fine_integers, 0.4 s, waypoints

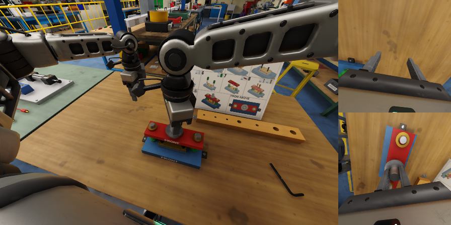R 320 78 133, 0 0 -100, 86 51 0, 24. L 481 300 93, 0 0 -100, 100 5 0, 72. Base. Head 19 46. Camera 116 26 409, 66 22 -72, 32 -95 0
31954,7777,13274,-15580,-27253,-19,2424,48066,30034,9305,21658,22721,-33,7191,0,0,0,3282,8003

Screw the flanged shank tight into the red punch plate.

31957,7783,13277,-11935,-29033,-15,3524,48072,30050,9305,21656,22720,-31,7191,-2,-1,-1,3298,7994
